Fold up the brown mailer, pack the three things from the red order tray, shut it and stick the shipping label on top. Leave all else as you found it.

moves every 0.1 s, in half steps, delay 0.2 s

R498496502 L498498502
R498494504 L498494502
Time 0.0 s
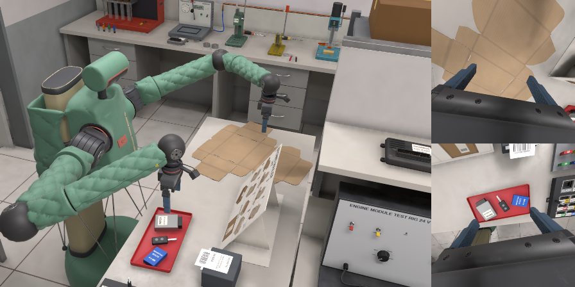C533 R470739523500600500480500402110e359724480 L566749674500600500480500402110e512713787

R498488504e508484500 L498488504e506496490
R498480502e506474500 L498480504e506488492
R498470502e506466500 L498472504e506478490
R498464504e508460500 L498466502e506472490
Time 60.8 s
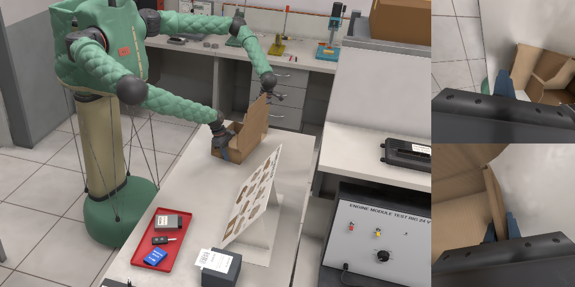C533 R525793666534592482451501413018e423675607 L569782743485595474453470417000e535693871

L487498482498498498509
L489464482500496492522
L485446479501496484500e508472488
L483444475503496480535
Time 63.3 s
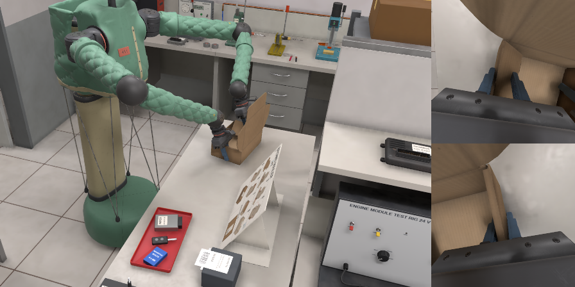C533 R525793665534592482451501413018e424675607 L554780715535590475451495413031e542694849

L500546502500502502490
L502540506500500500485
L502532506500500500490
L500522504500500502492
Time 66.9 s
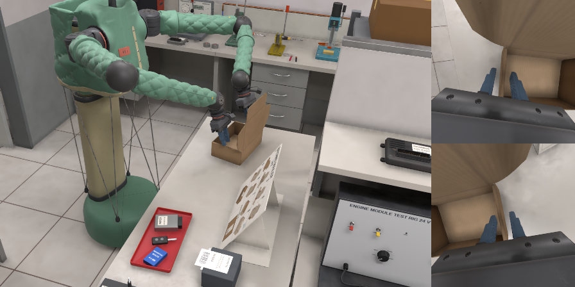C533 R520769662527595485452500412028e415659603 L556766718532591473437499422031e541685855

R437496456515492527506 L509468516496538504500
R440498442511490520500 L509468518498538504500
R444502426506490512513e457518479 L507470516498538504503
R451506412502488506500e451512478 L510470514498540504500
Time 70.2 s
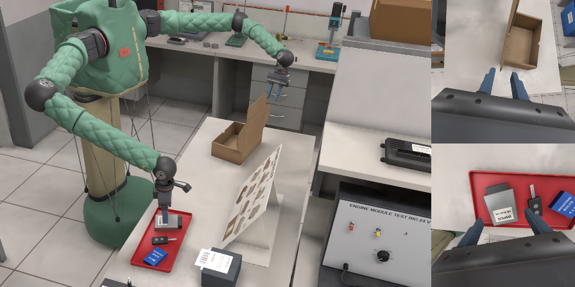C533 R461779550500600501505501400089e349670583 L578740724471582451414500550034e538684866

hold
R500530506498500500497
R500560508498498500500
R498564508e544532499
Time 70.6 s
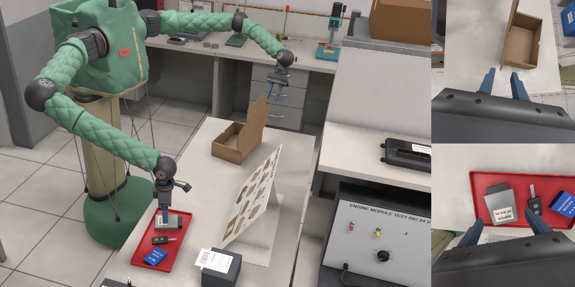C533 R461779550500600501505501400089e349670583 L578740725471582451414500550034e538684866

R500544504e538520501
R500520502
hold
hold
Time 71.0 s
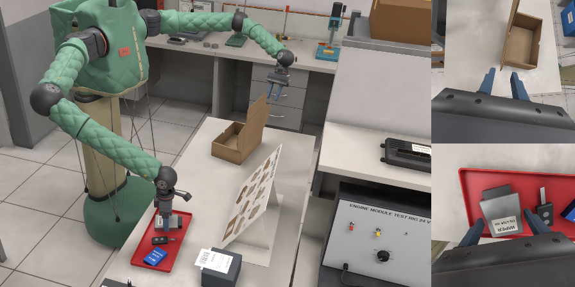C533 R461791551500600500506500400086e353674583 L578740724471582451414500550034e538683866

R498496504498500498483
hold
R498498502500500500500
hold
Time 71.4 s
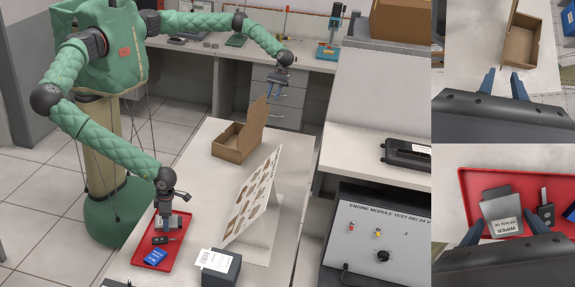C533 R461792551501600500506500400075e352675583 L578740725471582451414500550034e538684866

R498494502
R498478502500500500492
R498458502
R500446502
R500446504
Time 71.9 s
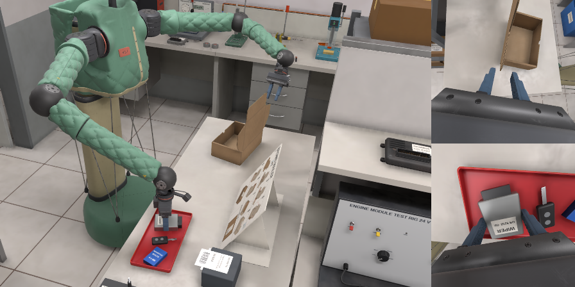C533 R461791551500600500506500400075e352675583 L578740725471582451414500550034e538684866

R500462504
hold
hold
hold
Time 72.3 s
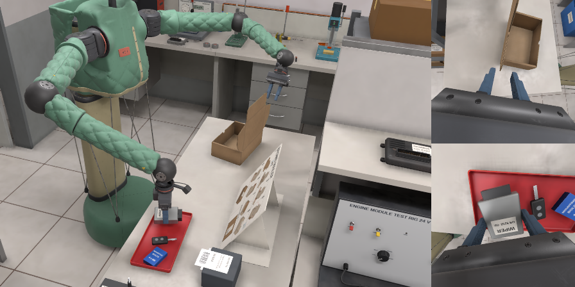C533 R461782551501600500506500400075e349672583 L578739725471582451414500550034e538684866

hold
hold
R517488545500504500504e532494501
R535482585500508500500e542488501
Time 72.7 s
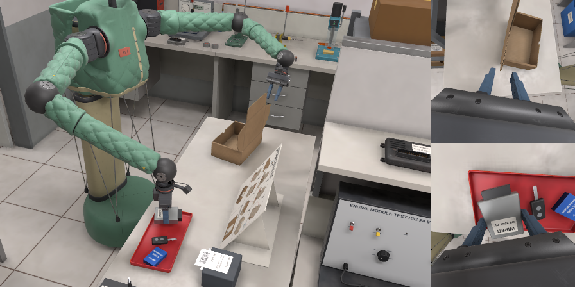C533 R461782551500600500506500400075e349672583 L578740724471582451414500550034e538684866

R545478604500510500500e550488502
R545480606500510500500e554494502
R545482602500510500500e556492504
R545482602500510500500e560494504
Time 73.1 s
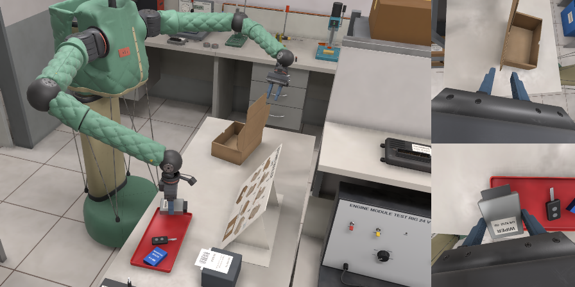C533 R466780565500600500501500400075e352669583 L578740725471582451414500550034e538684866

R545482604500510500500e566492506
R543480601502510500500e564494506
R541484599502510500500e570496508
R543480601500510500500e574492510 L498494502
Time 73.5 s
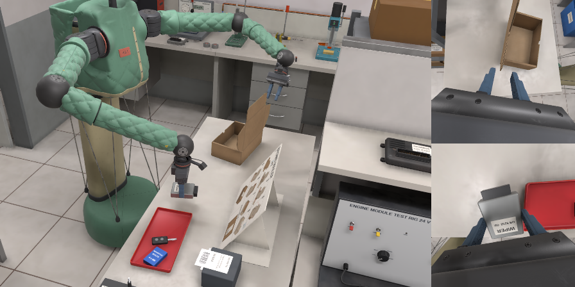C533 R476777586500600499494499400075e360666584 L578739725471582451414500550034e538684866

R543484601500510500500e576496513
R543482601500510500500e578496515
R543480601500512500500e577494517
R543482599500512500500e583496521
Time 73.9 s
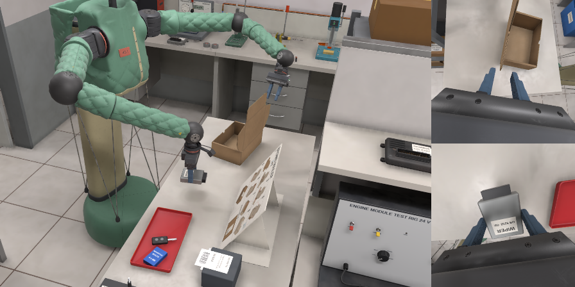C533 R485774607500600500486500401075e371663586 L578740725471582451414500550034e538684866

R543482601502510500500e583496523
R543482601502510498500e583500525
R541482597500510498500e581500527
R543484597500510500500e591504533
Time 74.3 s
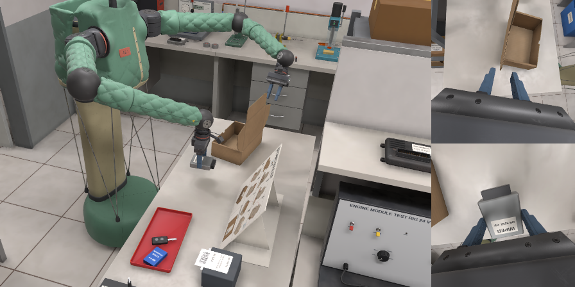C533 R494771629500600500478500402075e386661590 L578740725471582451414500550034e538684867

R547486594500510500500e593504537
R551488592502510498500e593504541
R557490588502510498500e591510543
R563492588502510498500e596518549
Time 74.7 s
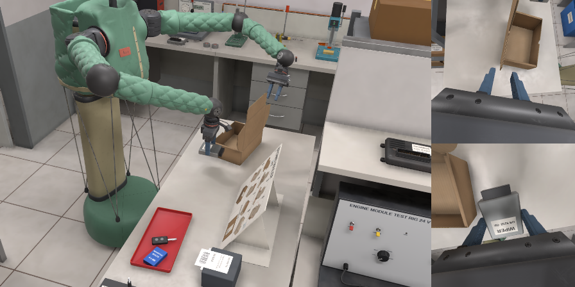C533 R504768650500600500471500404075e402659596 L578740725471582451414500550034e538684867

R565494586502510498500e596520553
R565494586502510498500e594518557
R565492586502510498500e592518561
R565492586502510498500e588520563
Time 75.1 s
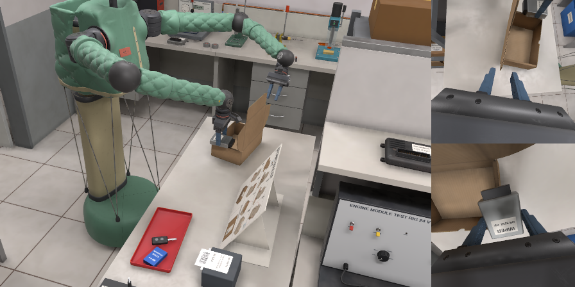C533 R517768669500600501463501407075e419659606 L579740725471582451414500550034e538684866

R563494584502512498500e584522565
R565494586502512498500e586526571
R567494586502510498500e582528573
R561500580502510498500e576530573
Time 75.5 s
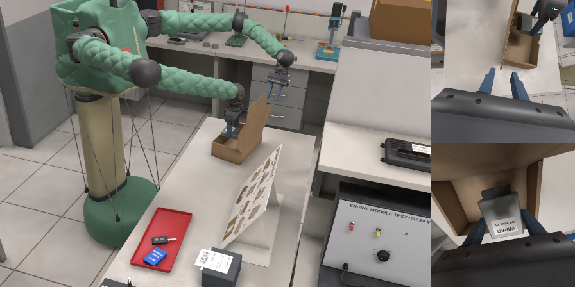C533 R531767688501600502456502410075e436660618 L579740725471582451414500550034e538683866

R534534547e552548550
R509570516e533566529
R496590498e519572517
R494586494e519566519
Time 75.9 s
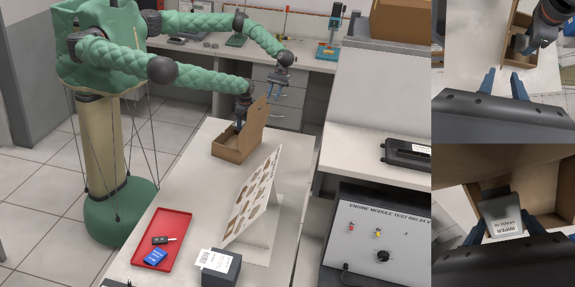C533 R543770704501600503450503413075e449665631 L579740725471582450414500550034e538683866

R496564496
R498542502500500500510
R498520502498500500506
hold
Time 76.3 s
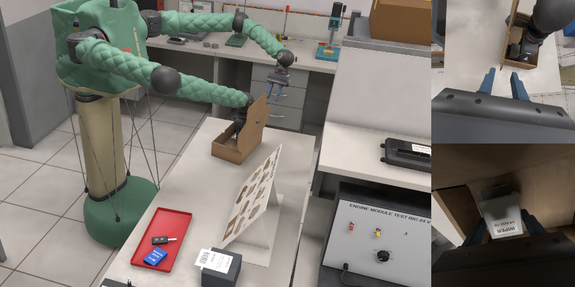C533 R543788704502600503450504413075e451675633 L578740725471582451414500550034e538684866

hold
hold
R496498498
hold
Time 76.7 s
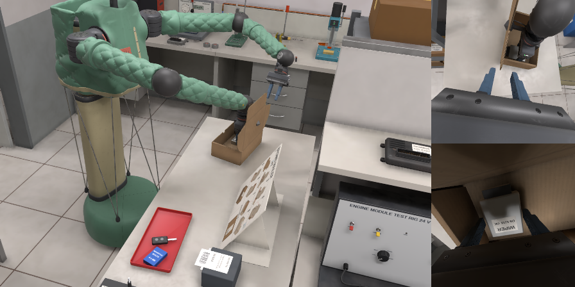C533 R543791704502600502450503413081e452677634 L578740725471582450414500550034e538684866

hold
hold
hold
hold
R494496496 L494494496
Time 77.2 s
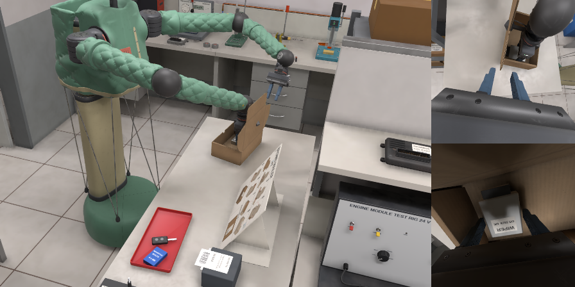C533 R543791704502600503450503413081e452677634 L579740725471582450414500550034e538684866

hold
hold
hold
R498452500e504484502 Le505498484
R496406498e498458498
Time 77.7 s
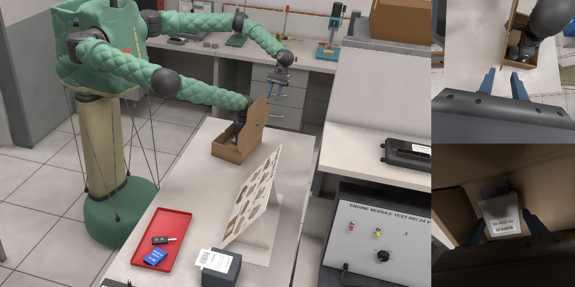C533 R543791703502600503450503413081e451677633 L578740725471582451414500550034e538684866

R492388492500502498500e490450490
R479414481500506500500e483466483
R462444451500514500500e467476467
R440478424500520502500e450490450
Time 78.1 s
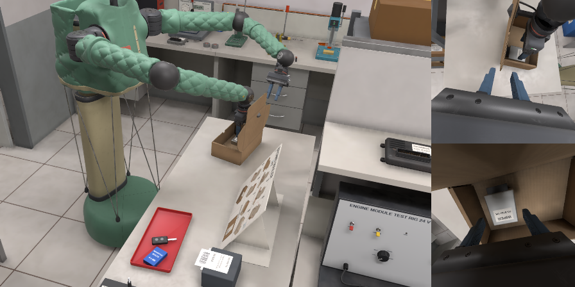C533 R542777703502600502450503413081e449668630 L578740725471582451414500550034e538682866

R431496412500524502500e444498446
R429498410500524502500e438496446
R431494414498524502500e438496450
R429496414498524502500e436498452
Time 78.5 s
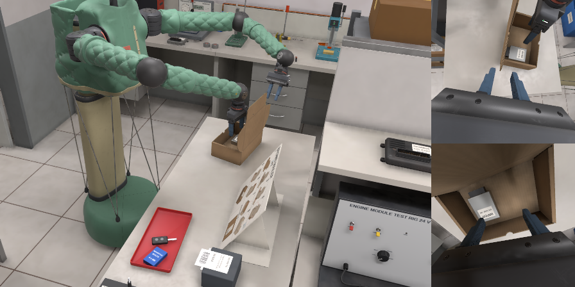C533 R532770689502600502439502421081e437661619 L578740725471582451414500550034e538682866

R431496412498524502500e433498454
R433496410498524502500e435502458
R437500408498524502500e435510460
R443502402500524502497e433510462
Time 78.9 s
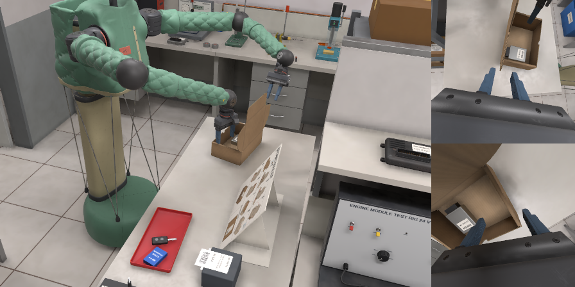C533 R518769669501600501426501433081e421658607 L578739725471582450414500550034e538682866

R451504400500524502500e441514468
R455502398500524500500e443512472
R457504401500524500500e449514476
R457504397500524500500e445516476
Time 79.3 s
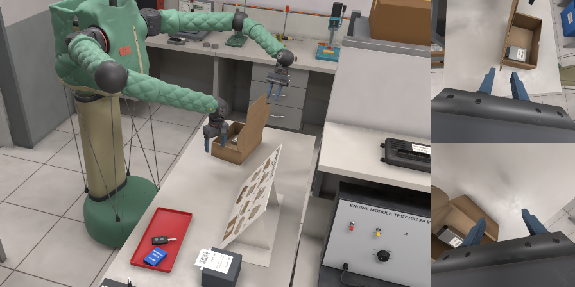C533 R507770649500600500415500448078e404658597 L578740725471582451414500550034e538682866

R457504395500524500500e447518478
R458504393500524500497e453516482
R457504397498524500500e454516484
R455506396498524500500e458518487
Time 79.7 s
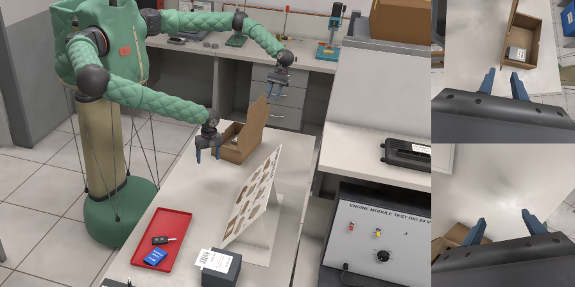C533 R499771627500600500407500464078e390659591 L578740725471582450414500550034e538682866

R455506396500524500500e456524487
R459504399500524500497e458542487
R457504397500526500500e460544489
R455506394500524500500
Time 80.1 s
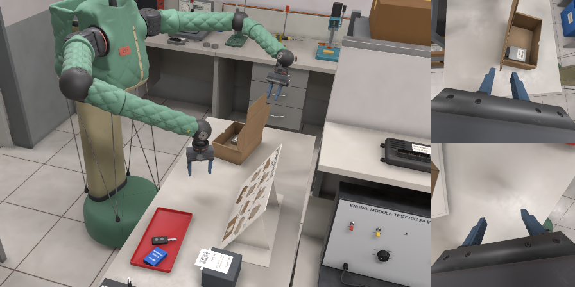C533 R490773605500600500402500480075e377661587 L578739725471582451414500550034e538683866

R459504399498522500500
R461502401498524500500e486514498
R457504399498526500500e490512498
R459504399500524500496e496518498
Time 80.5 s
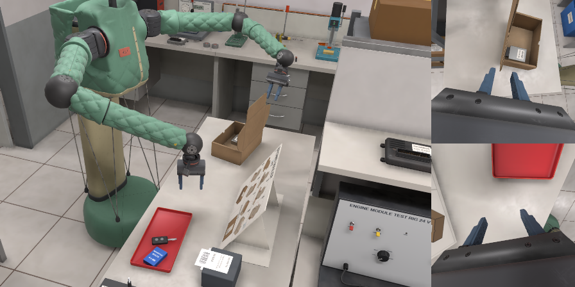C533 R482775582500600500400500498072e365667584 L578739724471582451414500550034e538683866

R457504397500524500500e500522498
R457506401500524500495e502520500
R459502399498524500500e510518500
R459504399498524500500e518520501
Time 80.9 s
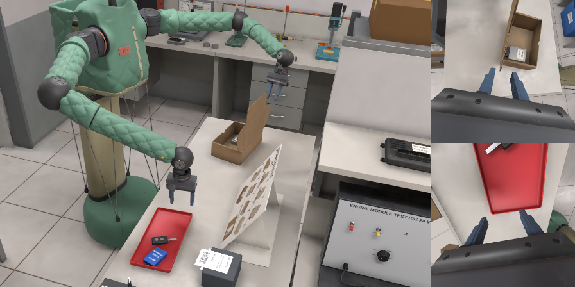C533 R474776560500600501401500517068e359669584 L578740725471582451414500550034e538682866

R459502401498524500500
R457504401498524500500
R459502401498524500497
R457504399500524500496e544528503
